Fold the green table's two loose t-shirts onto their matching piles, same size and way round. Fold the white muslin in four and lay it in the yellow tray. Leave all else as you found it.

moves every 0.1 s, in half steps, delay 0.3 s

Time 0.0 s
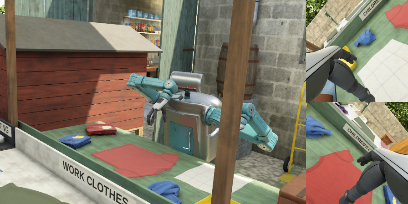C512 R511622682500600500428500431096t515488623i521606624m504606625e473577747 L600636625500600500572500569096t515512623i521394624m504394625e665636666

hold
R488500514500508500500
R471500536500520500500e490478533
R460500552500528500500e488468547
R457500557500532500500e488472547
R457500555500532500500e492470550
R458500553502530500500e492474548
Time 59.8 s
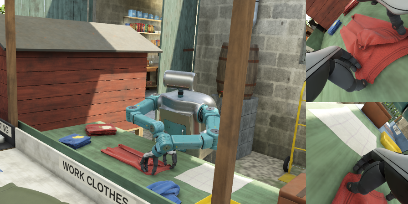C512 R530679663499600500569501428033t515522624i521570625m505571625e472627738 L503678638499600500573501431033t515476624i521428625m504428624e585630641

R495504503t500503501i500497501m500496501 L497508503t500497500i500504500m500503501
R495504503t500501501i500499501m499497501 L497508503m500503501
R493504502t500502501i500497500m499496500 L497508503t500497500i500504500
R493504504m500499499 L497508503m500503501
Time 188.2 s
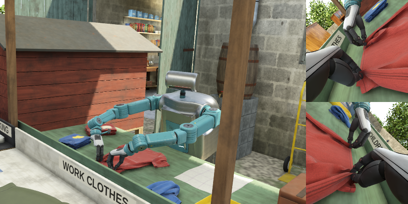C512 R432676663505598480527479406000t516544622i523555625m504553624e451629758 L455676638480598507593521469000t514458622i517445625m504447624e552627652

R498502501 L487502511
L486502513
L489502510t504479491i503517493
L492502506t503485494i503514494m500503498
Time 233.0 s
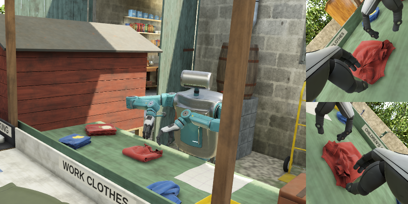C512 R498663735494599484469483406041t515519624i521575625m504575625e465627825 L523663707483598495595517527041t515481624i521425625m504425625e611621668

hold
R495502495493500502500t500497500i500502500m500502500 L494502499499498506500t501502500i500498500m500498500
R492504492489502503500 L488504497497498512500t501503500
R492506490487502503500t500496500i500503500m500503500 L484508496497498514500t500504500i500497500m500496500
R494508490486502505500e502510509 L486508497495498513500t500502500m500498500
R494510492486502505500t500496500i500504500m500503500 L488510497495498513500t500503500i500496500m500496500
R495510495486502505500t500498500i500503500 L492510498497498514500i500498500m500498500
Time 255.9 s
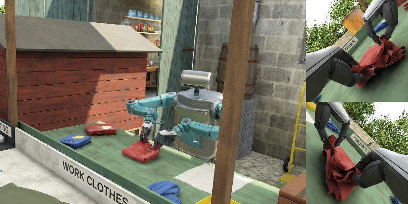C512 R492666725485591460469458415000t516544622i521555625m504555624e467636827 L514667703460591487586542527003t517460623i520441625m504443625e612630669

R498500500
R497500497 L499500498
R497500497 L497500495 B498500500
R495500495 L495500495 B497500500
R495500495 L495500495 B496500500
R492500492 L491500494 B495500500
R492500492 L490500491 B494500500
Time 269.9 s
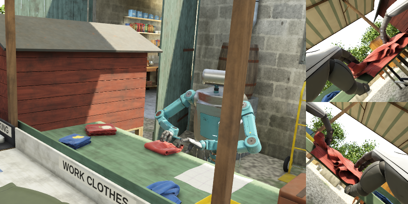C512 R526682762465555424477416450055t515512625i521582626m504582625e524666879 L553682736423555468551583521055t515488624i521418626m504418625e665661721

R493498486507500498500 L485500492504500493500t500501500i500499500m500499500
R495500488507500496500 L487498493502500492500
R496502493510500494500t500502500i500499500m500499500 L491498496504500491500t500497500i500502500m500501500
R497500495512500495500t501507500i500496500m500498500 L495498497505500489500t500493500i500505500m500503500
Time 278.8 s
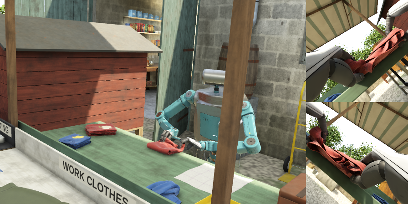C512 R525680761463550422479414454003t515540623i520559626m504557625e525667879 L552680735420550467547586520005t516460623i520440626m504441625e665662722

R500498500 L499498498
R498488500505500497500 L497488495501500494500
R496478499509500496500 L495478495504502491500
R497474497512500495500 L495470495504502491500t502478490
R497472495512498495500 L496472499505502489500t502482493i501517494m501506497
R495470495512498495500 L495470497505502489500t501490496i501512496m500504498
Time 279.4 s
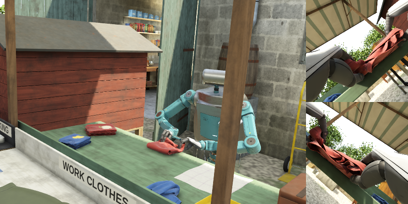C512 R525679761464552422478414453003t515540623i520559626m504557625e525666879 L552679735421552467548585520005t516460623i519440626m504441625e665662721

R495470495512498495500 L495470495505502489500t501492498i501510497m500503499
R495470495514498495500 L493470494505502487500
R496468493514498495500 L491468494506502485500t500491497
R494468492514498493500 L491468494506502485500i499510497
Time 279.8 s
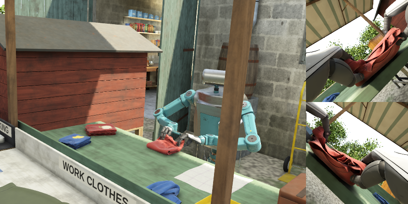C512 R524673760467560427475420446002t515540623i520559626m504557625e521661877 L551673734425559470555581522005t516460623i521440626m504441625e664657718

R490468489514498493500 L489468493506502485500e482454481
R491466487516498494500 L488466491506502485500t500490497
R489466487516498494500 L486466490506502485500
R489464487516498494500e477450478 L486464488506502485500m500504498
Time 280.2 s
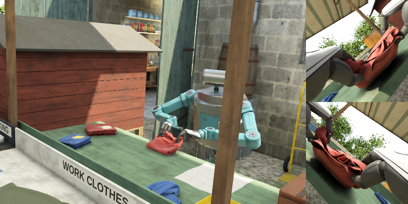C512 R523667759470568433473427438002t515540623i520558625m504557625e516654874 L549667733432568474564573524006t516461624i521440626m504441625e662649714

R490468489512498495500e482454481 L488468489505502487500i500510496
R495482495507498498500e490476491 L493482494
L498494500501500496500
R498500500
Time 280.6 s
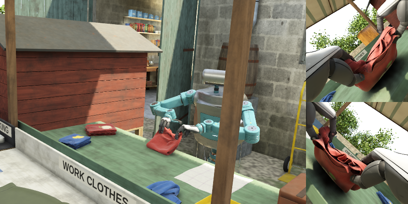C512 R521660757475577441471436429002t515540623i520558625m504557625e511645870 L547660731439576478572565526006t516462624i521441626m504441625e658640711

hold
hold
hold
hold
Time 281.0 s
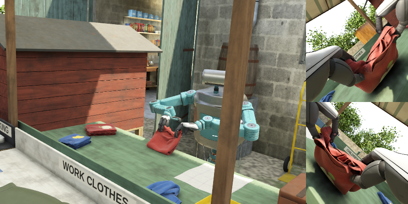C512 R521658756476579443471438427002t515540623i520558625m504557625e510642868 L546658730442579479574561527006t516462624i521441626m504441625e656636710

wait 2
R493482494505504489500 L492482492509498496500
R486464488511506480500 L485466486519494490500
R485458486512506476500 L483458484523494489500t500488496i499511497
R486460488512506476500 L484458488524494487500t500489496i499510497
R488460491512508476500 L486458490522494487500e478452499
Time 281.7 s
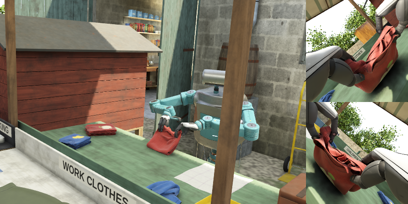C512 R520657755478580444468440427002t515540623i520558625m504557625e510640868 L545657730444580481575560529006t516462624i521441626m504441625e656635710

R489460493512508478500 L487460493521492489500
R491462496512506478500 L489462493523492489500
R490466498512506478500 L490466498524494487500
R494466501511502482500 L493466502517496488500
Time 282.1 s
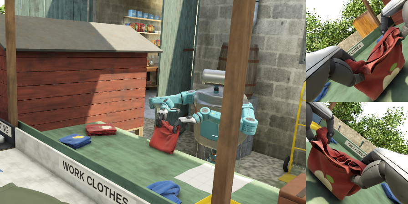C512 R517648753491588453454454424002t515540623i520558625m504557625e508632862 L542648728452588493578546542006t516462624i521441626m504441625e651626709

R495466503511500488500 L494466507511498490500
R492466508511498490500 L492466508511498490500
R491466510509498490500 L489468510511498490500
R490470514509498490500e498470501 L488468514509498490500
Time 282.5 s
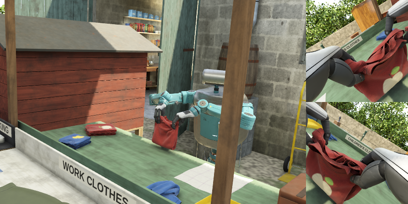C512 R516640753503592460446468422002t515540623i520558625m504557625e508625859 L541641728461592505580531551006t515462624i521442626m504441625e646619710

R490470516511498490500 L489470518508496492500e475468510
R487470519511498490500 L488470522510496492500
R488470522511498490500 L488470524511498490500
R487474526510498492500 L487472526511498490500
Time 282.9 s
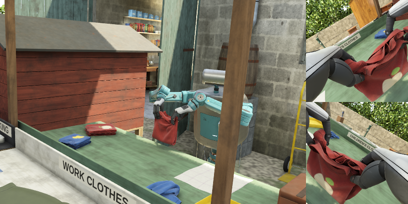C512 R515634755511594467445478420002t515540623i520558625m504556624e507619858 L539634730467594511581521555006t515463624i521442626m504441625e641614711

R487474528510498492500 L487474528509498490500
R488474532511498490500 L488474532509498490500
R490476531509498490500 L490476533508498492500
R493486519506498493500 L493486521505498495500
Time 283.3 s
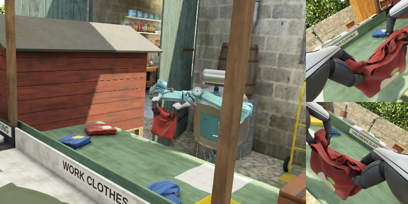C512 R513627760518595475445488417002t515540623i520558625m504556624e507615859 L537627735474595518581511558006t515463624i521442626m504441625e634608715

hold
L500500500
hold
hold
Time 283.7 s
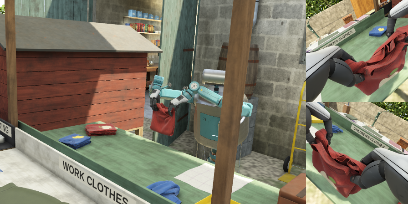C512 R511623767525595481446497416002t515540623i520558625m504556624e507612861 L535623742479595523581503559006t515463624i521442626m504441625e629604718

hold
hold
hold
B502499498
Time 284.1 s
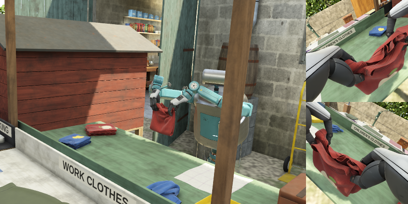C512 R511623767525595481446497416002t515540623i520558625m504556624e507612861 L535623742479595523580503559006t515463624i521442626m504441625e628604718

B509498493
B519495486
R496502499 B529492479
L496502499 B537490472
